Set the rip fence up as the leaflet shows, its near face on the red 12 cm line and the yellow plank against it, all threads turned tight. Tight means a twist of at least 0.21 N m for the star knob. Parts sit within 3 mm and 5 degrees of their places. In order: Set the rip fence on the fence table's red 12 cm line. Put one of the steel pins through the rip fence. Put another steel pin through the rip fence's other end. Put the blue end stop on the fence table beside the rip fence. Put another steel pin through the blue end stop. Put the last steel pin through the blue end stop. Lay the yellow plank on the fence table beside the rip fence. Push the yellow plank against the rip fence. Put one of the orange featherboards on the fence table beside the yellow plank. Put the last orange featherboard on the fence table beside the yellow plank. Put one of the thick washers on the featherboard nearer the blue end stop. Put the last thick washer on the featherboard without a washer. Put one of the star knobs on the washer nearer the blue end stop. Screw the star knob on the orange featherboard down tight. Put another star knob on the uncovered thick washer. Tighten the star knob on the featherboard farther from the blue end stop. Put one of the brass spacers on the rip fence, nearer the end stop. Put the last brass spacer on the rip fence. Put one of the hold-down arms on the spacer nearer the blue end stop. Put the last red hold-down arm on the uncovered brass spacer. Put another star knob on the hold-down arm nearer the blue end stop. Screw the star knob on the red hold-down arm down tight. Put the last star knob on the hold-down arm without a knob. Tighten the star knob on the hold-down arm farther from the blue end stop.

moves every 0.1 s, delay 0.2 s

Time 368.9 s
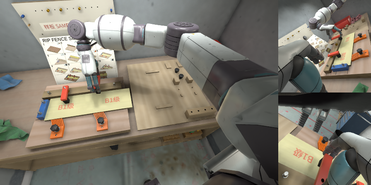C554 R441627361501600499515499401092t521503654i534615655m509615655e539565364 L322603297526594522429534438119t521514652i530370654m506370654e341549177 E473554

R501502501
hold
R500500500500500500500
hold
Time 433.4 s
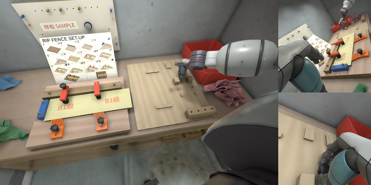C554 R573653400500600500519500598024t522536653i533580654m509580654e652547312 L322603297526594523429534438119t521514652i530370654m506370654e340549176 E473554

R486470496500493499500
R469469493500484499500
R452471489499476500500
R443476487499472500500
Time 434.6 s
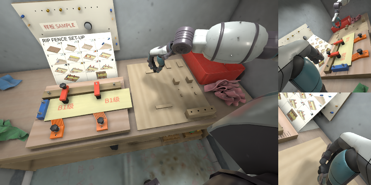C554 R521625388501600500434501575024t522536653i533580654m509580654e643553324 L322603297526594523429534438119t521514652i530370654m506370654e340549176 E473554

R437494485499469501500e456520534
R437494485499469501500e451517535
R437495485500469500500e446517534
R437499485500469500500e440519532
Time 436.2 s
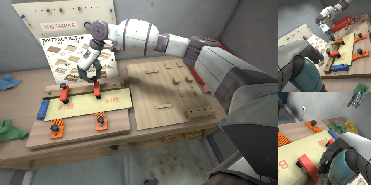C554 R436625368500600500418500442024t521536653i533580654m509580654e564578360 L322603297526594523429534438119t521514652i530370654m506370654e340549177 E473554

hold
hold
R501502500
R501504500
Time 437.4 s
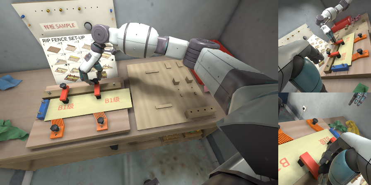C554 R437629368500600500418500442024t521536653i533580654m509580654e564579360 L322603297526594523429534438119t521514652i530370654m506370654e340549177 E473554

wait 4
R500501499
hold
hold
R500501499499516500500t501516496i499493499m500491497
R500502499499533500500t503528490i499487496m499486494e526498498
R500502499500539500500t504536486i498484495m499482493e527502495
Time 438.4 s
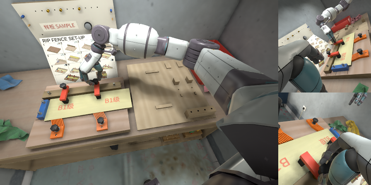C554 R437630368500600500417500445024t521536653i533579654m509580654e564580359 L322603297526594523429534438119t521514652i530370654m506370654e340549177 E473554

R500502499500538500500t504535487m499483493
R500502499500538501500i497484495m499482493
R500502499501538501500t505533487i498485495
R500502499501538500500t505532488m500483493
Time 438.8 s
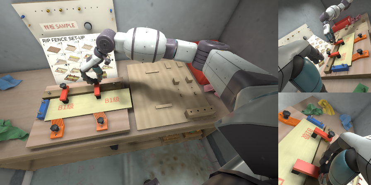C554 R436630368500600499400500497022t520537652i534578654m508580654e573580358 L322603297526594523429534438119t521514652i530370654m506370654e340549177 E473554

R499502499500539500500t504529490i498487496m500484494
R499502499500542500500t504528490m500485494
R499502499501545500500t504526491i497488496m500486494
R499502499501549499500t504525492m500486495
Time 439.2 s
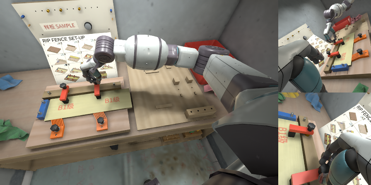C554 R436630367499600499415500552022t520537652i535579654m509580654e575585356 L322603297526594523429534438119t521514652i530370654m506370654e340549177 E473554

R499502499501551499500t503523493i498490497m499488495
R499502499501552499500t501510497i499495499m499494498e446522492
R499502499501551499500t499500500i500499500m500499500
R499502499501521498500i500501500m501501500
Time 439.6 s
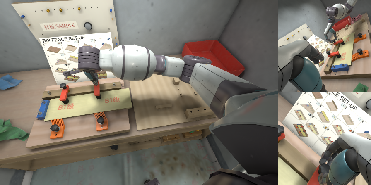C554 R436630367498600499461500592022t521537653i534579654m509580654e562595353 L322603297526594523429534438119t521514652i530370654m506370654e340549177 E473554

R500501499501479498500t500500499e520489507
R502500501501453499500t500500499i500501500m500501500
R504499501500445500500t500499500i500502500m500501500
R502498501499447501500t500495501i500505500m500505500e550475506
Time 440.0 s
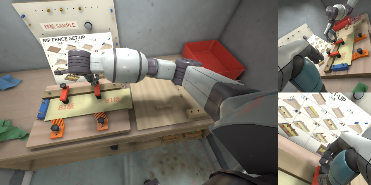C554 R436630367500600501477499597026t520535652i534580654m509582654e554597352 L322603297526594523430534438119t521514652i530370654m506370654e341549177 E473554

R501499500499451501500t501494501i499505500
R500499501499454502500t501496501i499504500m500502500
R499500501498458502500t501499500i499501500e519476507
R500499502498462502500
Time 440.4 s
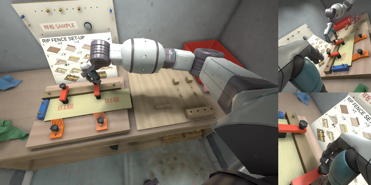C554 R436630367501600501421500562034t521531653i534585655m509586654e571587355 L322603297526594523429534438119t521514652i530370654m506370654e340549177 E473554

R501499502499463501500i500499500e501481507
R501500501499463501500
R499498501499463501500
R498500501499463500500t500502500i500498500m500497500
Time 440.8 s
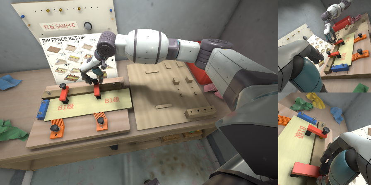C554 R437630367500600501400500501036t521530653i533586655m509586654e576579358 L322603297526594523429534438119t521514652i530370654m506370654e340549177 E473554

R499500501499461500500t500504500i500495500m500495500
R499499501499458500500t500504500i500495500m500495500
R499499501499453499500t500504500i500495500m500499500
R499500500499450499500t500503500i500499500m500501500e445493505
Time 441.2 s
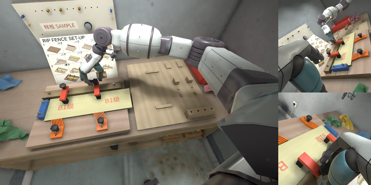C554 R437630368499600500415499447030t522533653i534583655m509583655e568578360 L322603297526594523429534438119t521514652i530370654m506370654e340549177 E473554

R499500500499478499500t500503500i500501500
R499500500500521499500t500501500i500498500m500498500
R502501499500543499500t501516496i499490498m500491497
R503500499500545500500t503529490i498483495m499485494e545499497
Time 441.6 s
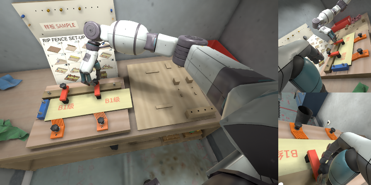C554 R437630368500600499444499417028t522535653i534582655m509583655e553577361 L322604297526594523430534438119t521514652i530370654m506370654e341549177 E473554

R501499499500543501500t505535486i497482493m499483492
R500499499501541501500t505532488i497483494m499485494
R499498498501539501500i497482494m499484494e524516489
R499499499501538501500t505530489i498483494m499485494e516525487
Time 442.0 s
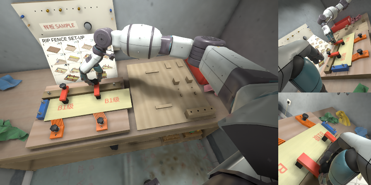C554 R437631367501600499405501468021t521538652i534579654m509580654e568577360 L322603297526594523429534438119t521514652i530370654m506370654e340549176 E473554

R500499499500538501500t504529490i498484495m499486495
R500499499501538501500t504526491i498485496m500488495
R500499499501539500500t504524492i498486496
R499499499501542500500t504522493i498487496m500489496
